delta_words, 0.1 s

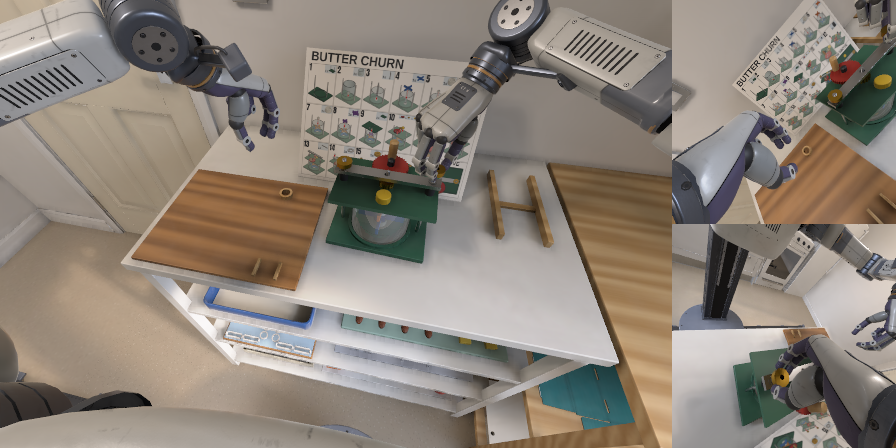R 178 338 405, 0 100 0, -84 0 -54, 22, tips 15 28 125, 24 65 125, 6 64 125, -10 43 56, -22 42 51. L -135 301 444, 0 100 0, -51 0 -86, 30, tips 15 -24 124, 24 -69 125, 6 -70 126, -10 -40 66, -21 -39 59. Base. Head 12 51. Camera 532, 0 77 64, 100 0 0

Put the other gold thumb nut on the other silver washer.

R down 3 close 15t501514497i499492498m500495498r500500500l500500500 L right 0 open 1t500500500i500500500m500500500r500500499l500500500 B500500500
